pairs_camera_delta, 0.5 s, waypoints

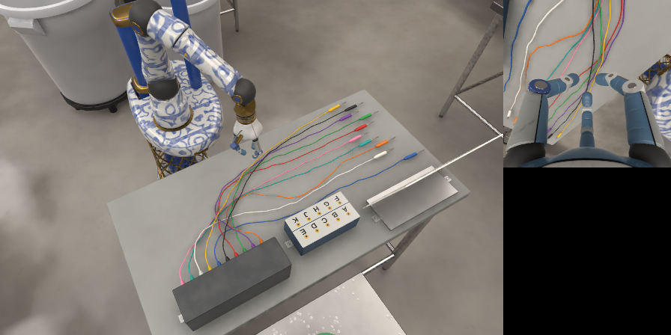R -3 -56 1214, 9 63 77, -56 -61 56, 29, tips 0 -23 147, 20 12 146, -20 11 146. Base. Camera 2007, -4 -56 -83

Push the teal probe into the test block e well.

position x=+0 y=+0 z=+0 rotation rx=+0.0 ry=+0.0 rz=+0.0 grip=-1 thumb thumb_x=+0 thumb_y=+0 thumb_z=+0 index index_x=+0 index_y=-1 index_z=+0 middle middle_x=+0 middle_y=+0 middle_z=+0 | base forward=+1 left=+69 turn_left=+0.1
